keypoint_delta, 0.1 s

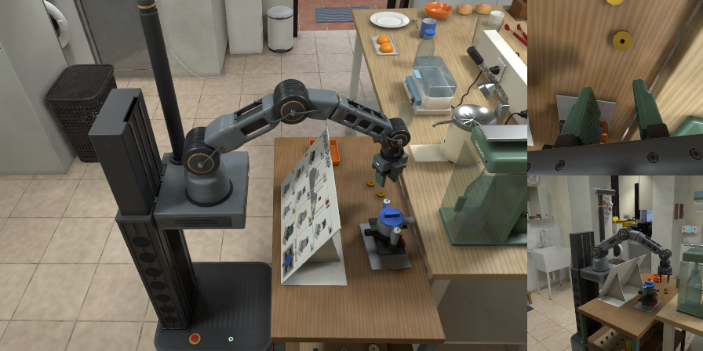R 365 970 992, 1 100 0, 91 0 41, 38. Base. Camera 1964, -3 69 73, 100 4 0

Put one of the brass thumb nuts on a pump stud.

R502549525502500497499500503 B500500500
